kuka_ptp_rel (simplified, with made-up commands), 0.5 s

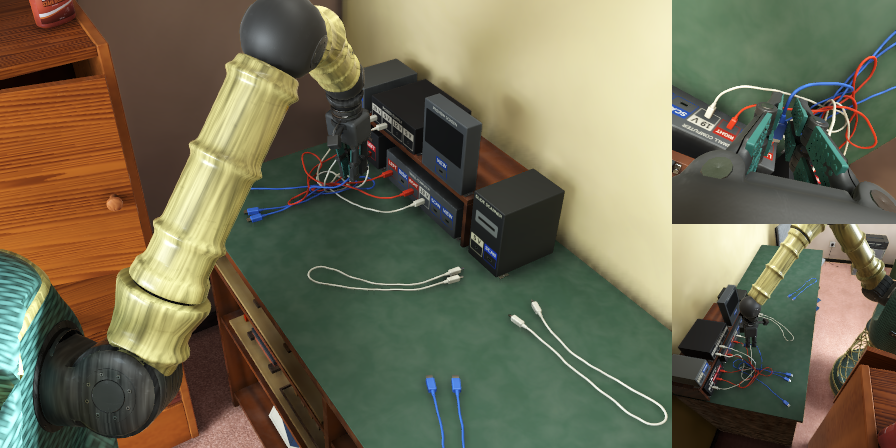R joints 149 23 -4 95 -26 -46 36, 774 -473 936, 11 -7 -99, 57 82 1, 14. Torso joints 495. Base. Camera -583 -614 1862, 78 11 -62, 11 -99 -3

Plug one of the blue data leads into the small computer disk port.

PTP_REL {A1 -8.98, A2 -0.79, A3 -3.39, A4 -8.04, A5 4.90, A6 1.68, A7 11.04}
GRIP(0.0)
